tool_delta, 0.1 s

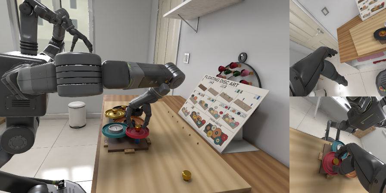R -7 268 540, 0 100 1, -99 0 15, 29, tips 15 25 125, 24 70 126, 7 69 125, -10 40 66, -21 39 59. L -413 24 1061, 0 100 0, -89 0 -46, 96, tips 15 12 123, 21 -106 124, 4 -106 125, -13 -107 122, -28 -104 102. Base. Camera 372, 2 27 96, 100 -7 0

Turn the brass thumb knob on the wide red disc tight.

R500500502500501445501t500500500i500500500m500501501r500500500l500500500 L500500500 B500500500
